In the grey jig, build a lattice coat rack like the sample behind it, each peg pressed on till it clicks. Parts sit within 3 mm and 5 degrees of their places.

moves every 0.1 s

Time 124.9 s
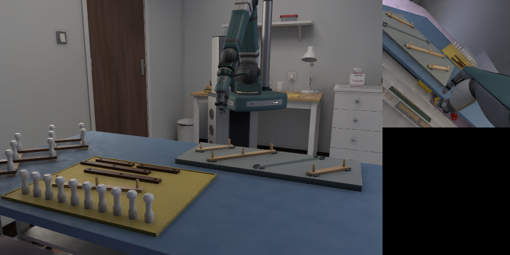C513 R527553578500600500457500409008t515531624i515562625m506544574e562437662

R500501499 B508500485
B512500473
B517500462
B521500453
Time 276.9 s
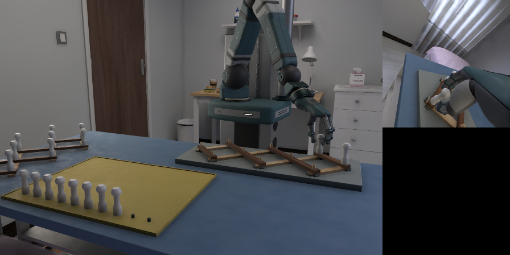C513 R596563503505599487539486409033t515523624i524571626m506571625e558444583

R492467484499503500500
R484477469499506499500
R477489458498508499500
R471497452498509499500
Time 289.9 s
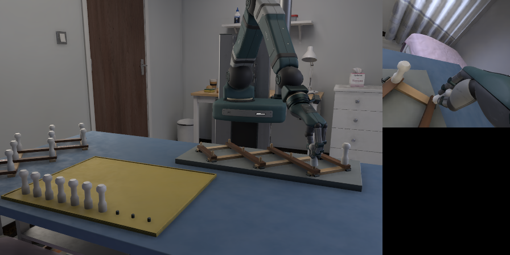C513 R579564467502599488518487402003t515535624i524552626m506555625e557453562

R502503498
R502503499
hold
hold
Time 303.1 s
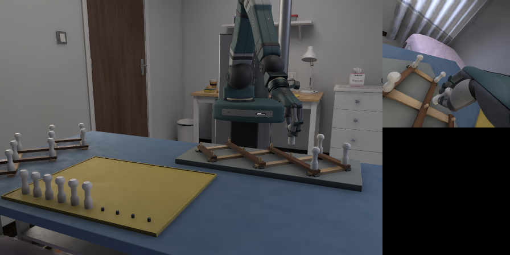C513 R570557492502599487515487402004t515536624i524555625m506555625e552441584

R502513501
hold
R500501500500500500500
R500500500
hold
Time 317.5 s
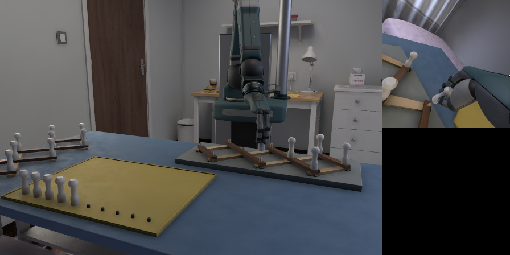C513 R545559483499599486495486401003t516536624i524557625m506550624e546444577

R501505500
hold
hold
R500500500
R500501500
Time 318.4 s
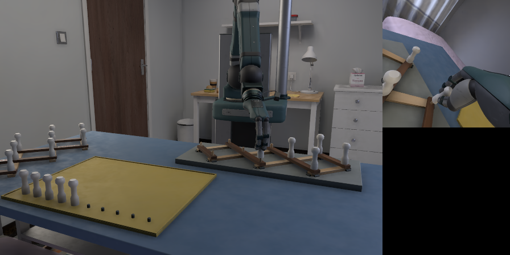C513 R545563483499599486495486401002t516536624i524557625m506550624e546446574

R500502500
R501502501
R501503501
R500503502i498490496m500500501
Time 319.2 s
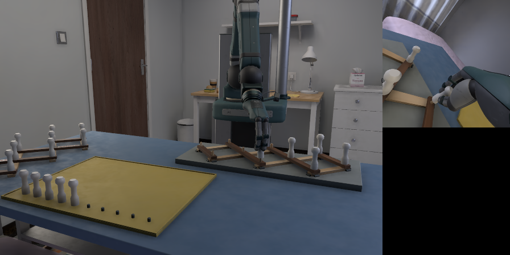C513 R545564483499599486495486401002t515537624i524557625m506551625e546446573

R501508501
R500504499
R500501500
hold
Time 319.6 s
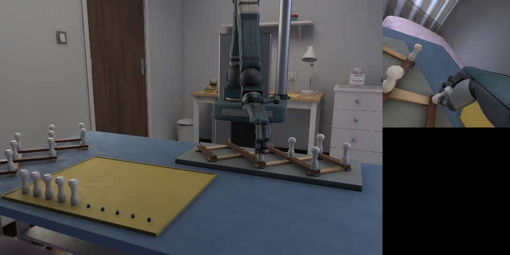C513 R545566483499599486495486401002t515537624i524557626m506551625e546447572

hold
R500503500
R500506500
R500508500
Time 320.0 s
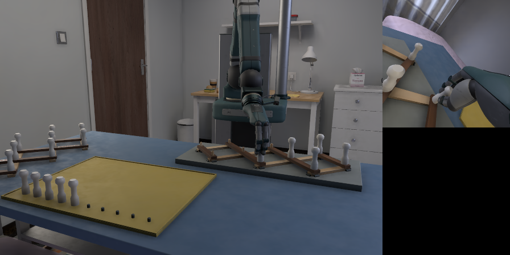C513 R545567483499599486495486401002t515537624i524557626m506550625e546447571

R500509500
R500511500
R500512500
R500513500i499493498m500497498
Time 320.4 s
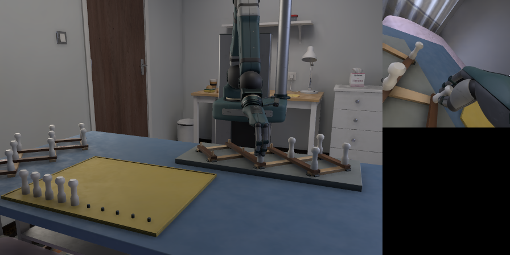C513 R545568483499599485495485401002t516537623i524557626m506550625e546448570

R501513499
R501513499
hold
hold
R501505500t502508498i498494498
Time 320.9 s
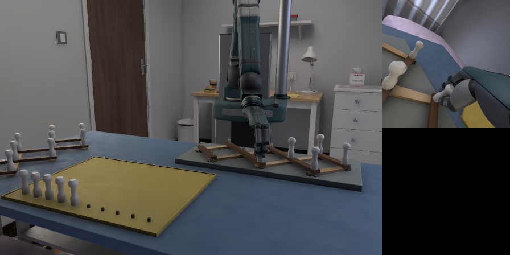C513 R545568483499599485495485401000t514538623i525558626m506548623e546448569

R501499500500500500500t501503499i499498499
R500499500t500499500i500501500m500501500
Rt500497500i500503500m500504500
Rt500495500i500505500m500506500
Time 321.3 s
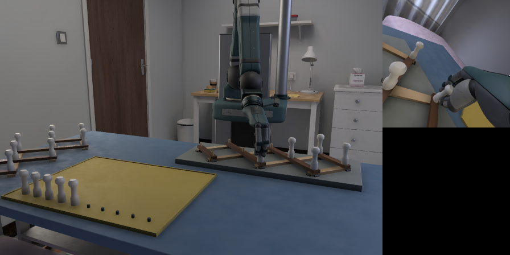C513 R545568483499599485495485401004t513536623i525560626m506549623e546448570

Rt501484501i501514499m501517501
Rt502484501i499511500m500522502
Rt501492501i499506500m500515502
Rt501499500
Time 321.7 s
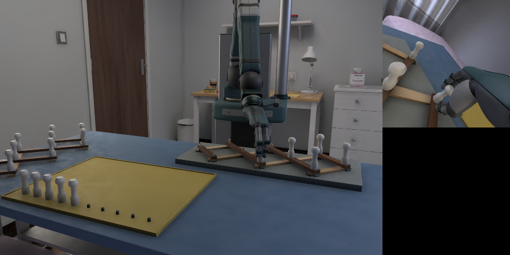C513 R545568483499599485495485401035t515521624i524572626m506570625e546448570

R500498500t500502500
R500488500
R499477499
R495469495499501500500
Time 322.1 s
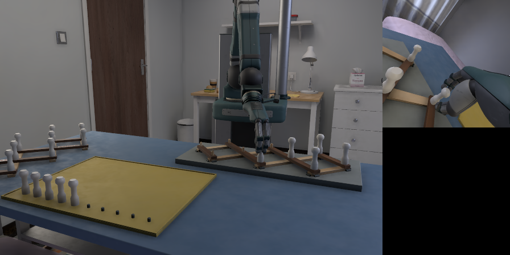C513 R545563483499599485495485401033t515523624i524571626m506571625e546446574

R489467489499502500500
R478476477498504500500
R468488467497506500500
R461497463497507500500
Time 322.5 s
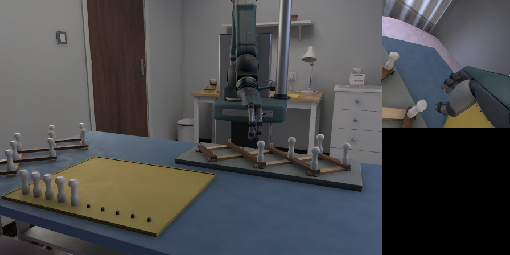C513 R537553474498598482490482402033t515523624i524571626m506571625e544445575

R458499464497507501500
R457499467496507501500
R455500468496507501500
R454501470496507501500
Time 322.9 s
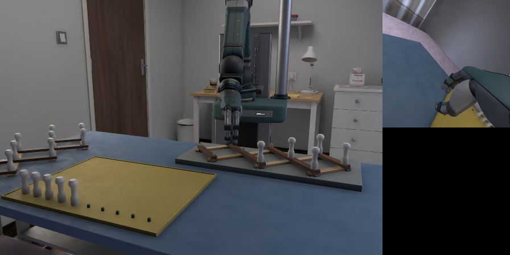C513 R519553460495598478480478405033t515523624i524571626m506571625e538451565

R452501472496507501500
R452501474496507501500
R451500475496507501500
R450500477496506502500
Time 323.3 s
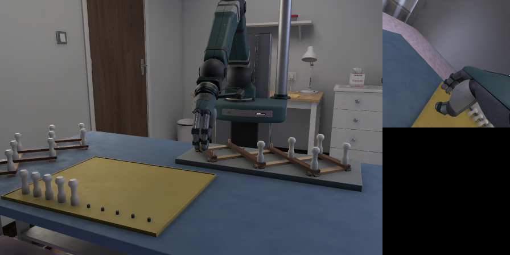C513 R500553448492596474471473408033t515523624i524571626m506571625e530459558

R449500479496506502500
R448501481497507501500
R448500482497507501500
R448500484497506502500
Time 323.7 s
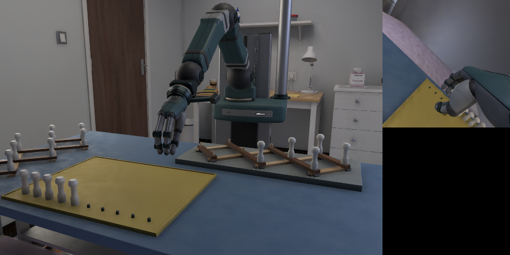C513 R478553439488595472463469412033t515523624i524571626m506571625e522468551

R447500485496506502500
R446501487496506502500
R446501489497506502500
R446501491497506502500
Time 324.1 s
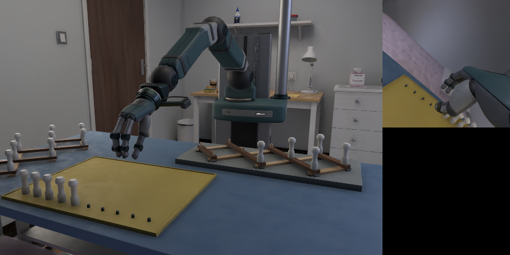C513 R456553433483594469456465417033t515523624i524571626m506571625e513480547

R447501492497506502500
R448503494497506502500
R452506495497505502500
R460510497498504502500
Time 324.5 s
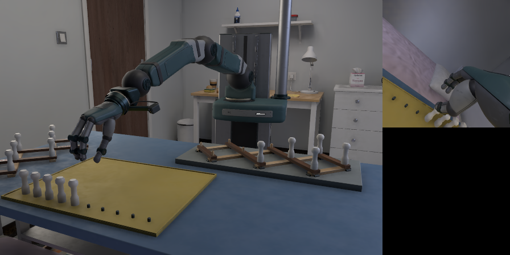C513 R435554430479592467450461423033t515523624i524571626m506571625e504497544

R471513498498503501500
R484513499
R494511500
R498506501
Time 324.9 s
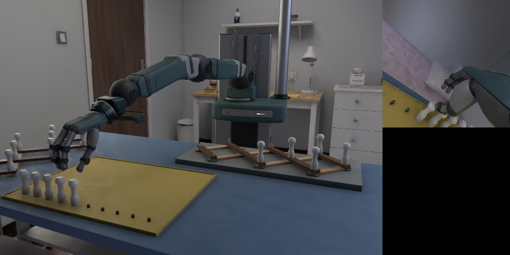C513 R427559430477591467448459425033t515523624i524571626m506571625e500510543

hold
R500500500500500500500
hold
hold
R500508500501500500500
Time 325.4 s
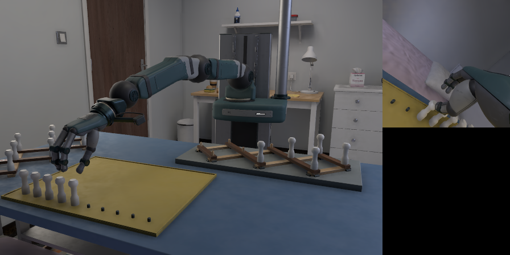C513 R427560430477591466448459425033t515523624i524571626m506571625e500510543

R500516500501500499500
R501522500501500499500
R501522501
R501520502
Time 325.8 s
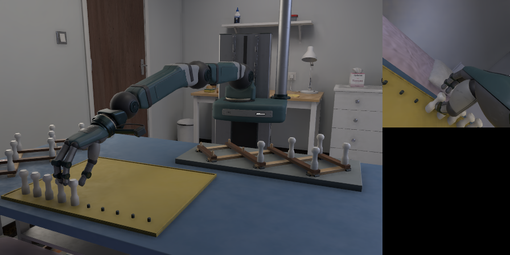C513 R427569430478592468448461424033t515523624i524571626m506571625e500516543

R501517502
R501513502
R501509501
R500504500
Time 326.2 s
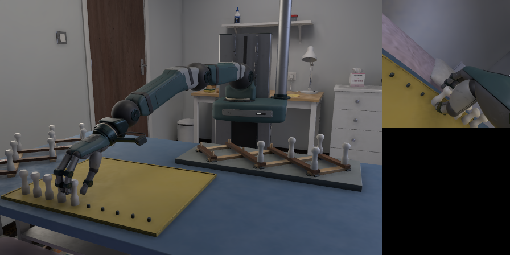C513 R427574430478592468448461424033t515523624i524571626m506571625e500517542

hold
hold
Rt500505500i500494500m500495500
hold
Ri500493500m500495500
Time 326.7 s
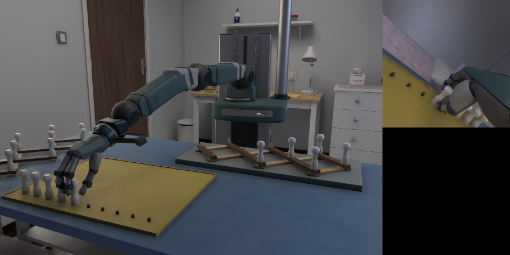C513 R427574430478592468448461424026t515526624i524567626m506567625e500518542

Rt500504500i500493499m500495500
Rt500504500i500493499m500495500
Rt500504500i500494500m500495500
Rt500504500i500496500m500495500
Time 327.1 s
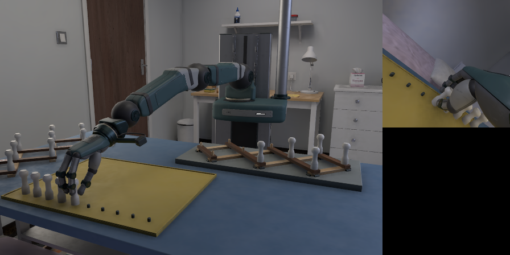C513 R427574430478592468448461424014t515531624i524559625m506561625e500518542

Rt500504500i500495500m500495500
Rt500504500i500495500m500495500
Rt500502500i500495500m500495500
Rt500502499i499499499m500499499
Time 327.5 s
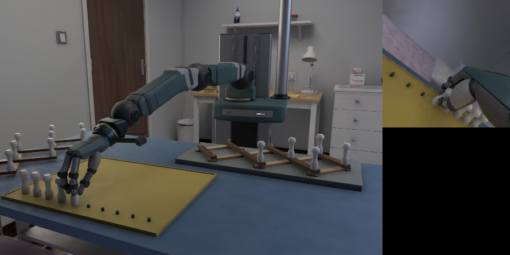C513 R427574430478592468448461424007t515533625i525554626m506556626e500518542

Rt501508497i499498498m500498498
Rt501513496i498497498m500496497
Rt501514496i499496499m499494498
R500499500t501512496m499494497
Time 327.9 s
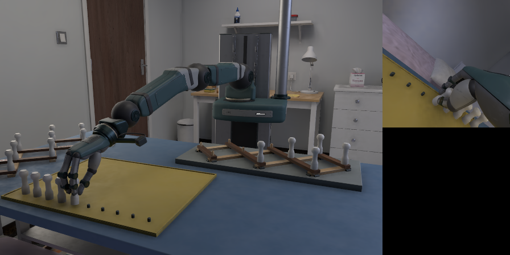C513 R427574431478592468448461424005t516535624i524554625m507556625e500518542

R500494500i499495498
R500488500
R500481500500500500500
R501479500
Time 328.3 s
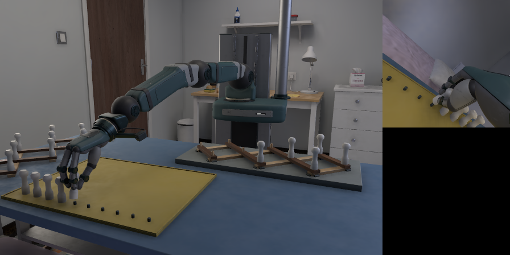C513 R427570431478592468448461424004t516536624i524553625m506556625e500514543

R501471500
R505465502501500499500
R516462507503499498500
R529464512505498497500
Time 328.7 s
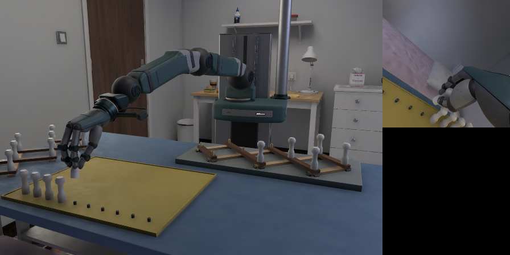C513 R430556432479593469448463423004t516536624i524553625m506556625e502501544

R540473518507497496500
R546485521509496495500t499511497i499496499m500495498
R545494522509496494500
R541498520509497495500
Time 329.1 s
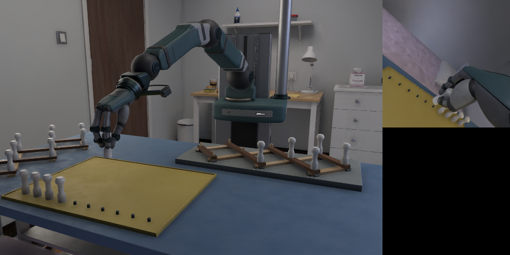C513 R448548440487597478450474417004t515536624i524553625m506556625e510479550

R534500518507497496500
R527501514506498496500
R519501509504498497500
R512501506503499498500
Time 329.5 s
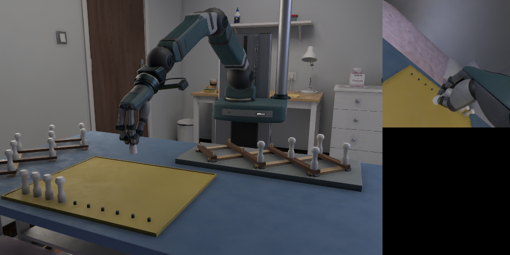C513 R460548447492599485452483414004t515536624i524553625m506556625e515470553

R506500503
hold
hold
R500500500
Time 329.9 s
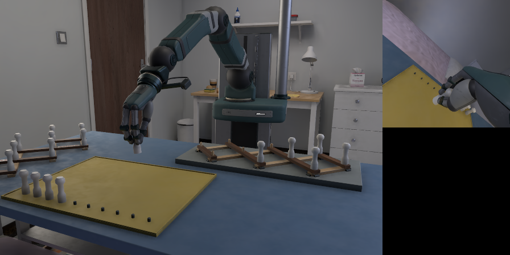C513 R461548448493599487452485414004t515536624i524553625m506556625e515469554

B499500501
B494500505
B484500513
B472499524
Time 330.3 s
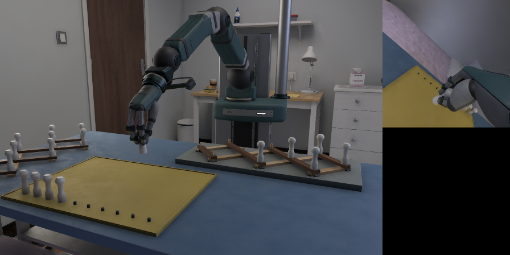C513 R467549449493599487454485412004t515536624i524553625m506556625e517469556

R502498501 B460499533
B451498540
B443498546
R501499501 B437497551
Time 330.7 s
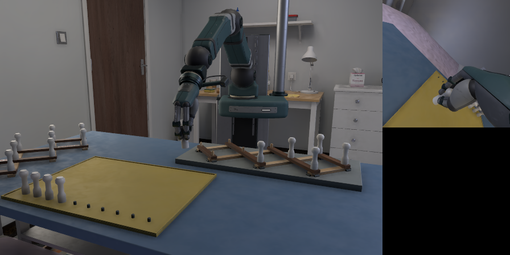C513 R495549461495599486465485407004t515536624i524553625m506556625e531469571

B433497554
B432497555
B433497554
B436497552
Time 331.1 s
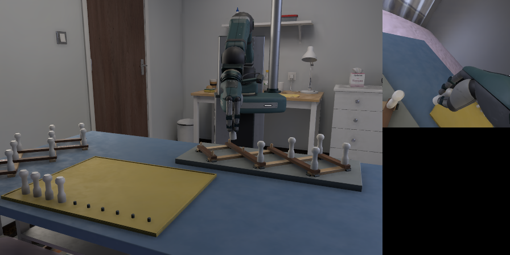C513 R528548482497599485481485403004t515536624i524553625m506556625e546469596

B441497548
B448498541
B458498533
B468499525
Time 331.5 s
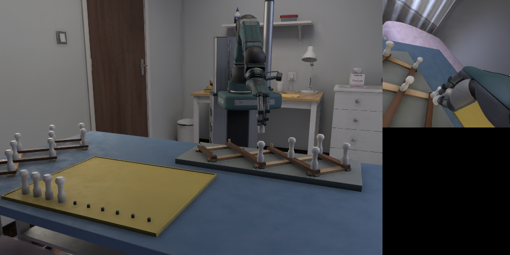C513 R551548500499599485492485401004t515536624i524553625m506556625e555469617

R500501499 B480499516
R498501498t498511496
hold
hold
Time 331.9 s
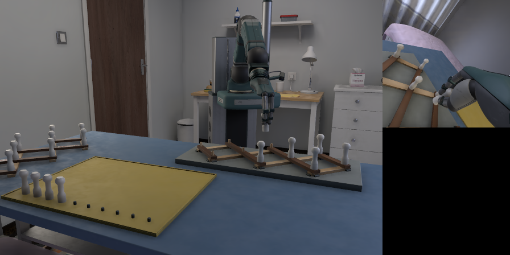C513 R553549503499599485494485401004t514536624i524553625m506556625e557469622

hold
hold
hold
hold
hold
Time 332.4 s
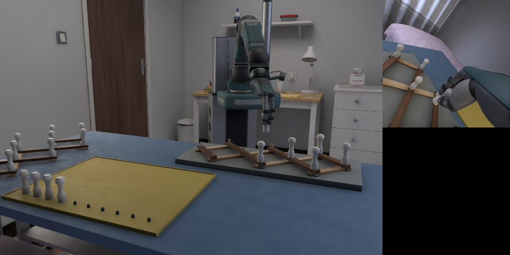C513 R553548503499599485494485401004t514536624i524553625m506556625e557469622

R504500507500499500500
R509501515
R514502523500498500500
R516506527500497500500
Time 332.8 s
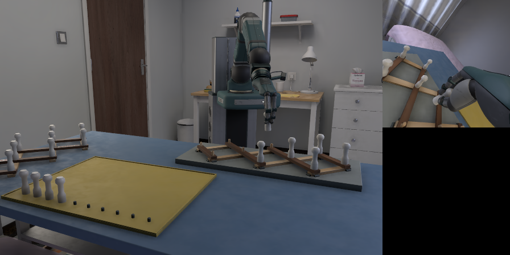C513 R557549508500599485495485401004t514536624i524553625m506556625e558465626

R516513527
R514519524501498500500
R509521516
R505521508
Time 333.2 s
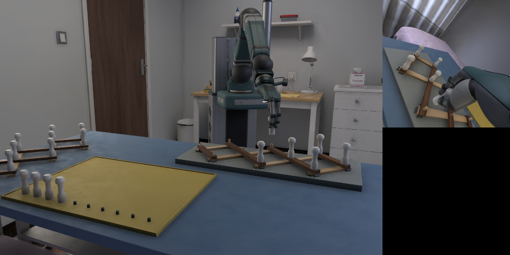C513 R562556518500599485498485401004t514536624i524553625m506556625e560461629

R502517503500500500500
R501511501t500511496
R500504500
hold
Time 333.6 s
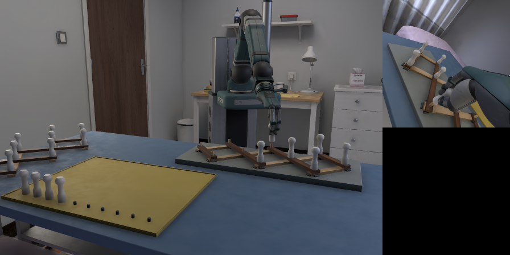C513 R563561519500599485499485401004t514536624i524553625m506556625e560463628

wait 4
R499500500
hold
hold
hold
R500503501
R500507501
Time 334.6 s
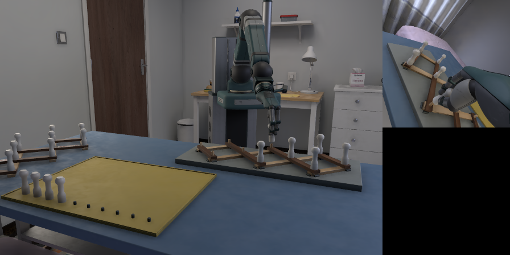C513 R562561519500599485499485401004t514536624i524553625m506556625e560463628

R500507500
R500504499
R500502500
R501502500
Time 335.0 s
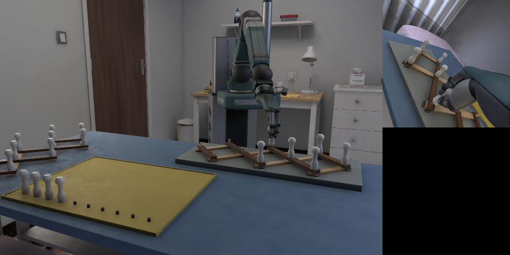C513 R562563519500599485499485401004t514536624i524553625m506556625e560464627

R501502501
hold
R499501501
R499501501t501511497i499497499
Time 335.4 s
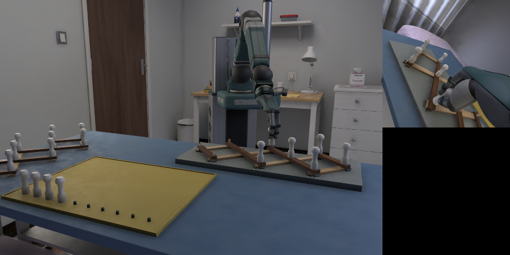C513 R562564519500599485499485401004t514536624i524553625m506556625e560464627

R500502500
R501503500
R501503500
R501503500
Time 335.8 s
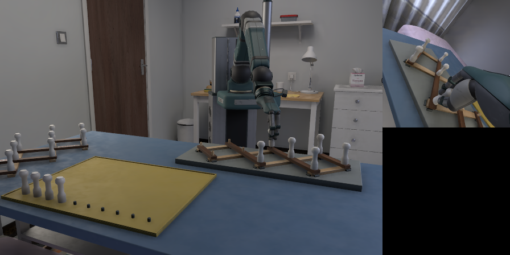C513 R563565519500599485499485401004t515536624i523553625m506556625e560464626

R501502500
hold
hold
R500503500500500500500
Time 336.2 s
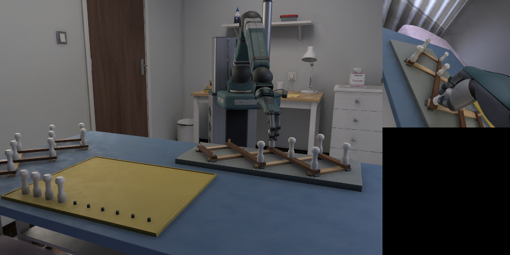C513 R563566519500599485499485401004t515536624i523553625m506556625e560465626

R500505500
R500506500
R500508500
R499509500
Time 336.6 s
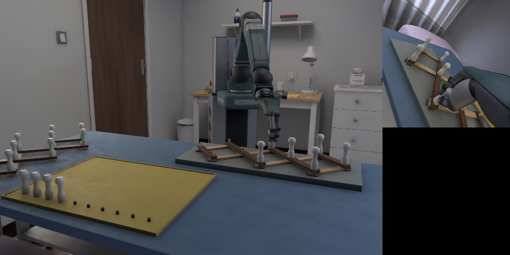C513 R563567519500599485499485401004t515536624i523553625m506556625e560465625

R499510500
R499512500
R500513500
R500514500t501511497i499495498
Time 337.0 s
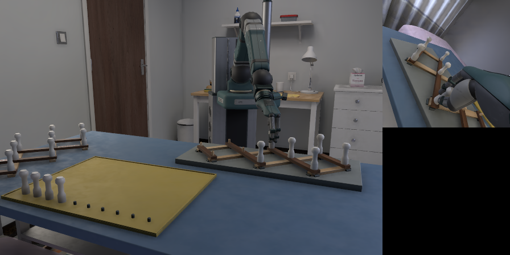C513 R563568519500599484499484401004t515537624i523553625m506557625e560466625

R500515499
hold
hold
R499506500501500500500t501505498i499498499m500497499
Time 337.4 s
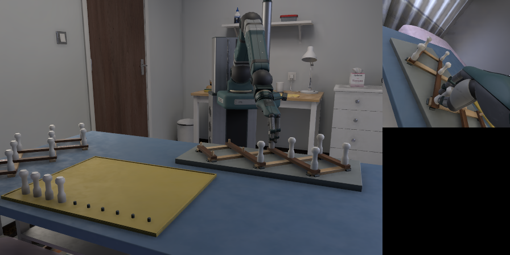C513 R563568519500599484499484401004t515537624i524553625m506557625e560466625

R499500500500500500500t500501500i499500500m500499500
R500498500t500498500i500502500m500502500
Rt500496500i500504500m500504500
Rt500489500i501515501m500511500
